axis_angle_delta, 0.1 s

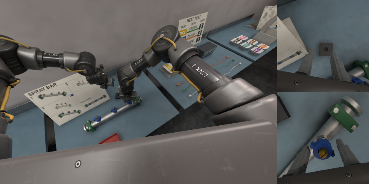R 449 14 101, 0 0 -100, -23 -97 0, 58. L 557 139 197, 42 -10 -90, -24 -97 0, 34. Base. Head -8 57. Camera 120 -9 734, 54 -8 -84, -14 -99 0

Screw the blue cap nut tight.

right position: 0.0 0.0 0.1; rotation: -0.01 0.00 1.00 6.3
left position: 0.0 0.0 0.0
base: 0.0 0.0 0.0
